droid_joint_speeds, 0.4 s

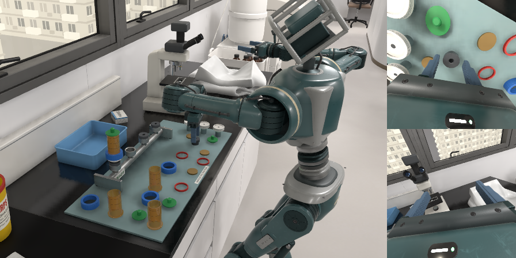R joints 70 103 -69 127 2 -24 -88, 492 -427 1195, 100 1 -1, 1 -100 1, 110. L joints 92 18 -106 91 -88 74 -84, 455 37 894, -1 -1 -100, -40 92 -1, 55. Torso joints 403. Base. Camera -373 1225 1662, 51 -73 -45, -81 -59 3

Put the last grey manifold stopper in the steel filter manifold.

[0.00, 0.00, 0.00, 0.00, 0.00, 0.00, 0.00, 0.00, -0.02, 0.00, -0.01, -0.01, -0.02, -0.02, 0.00, 0.50, 0.000, 0.000, 0.000, 0.000]
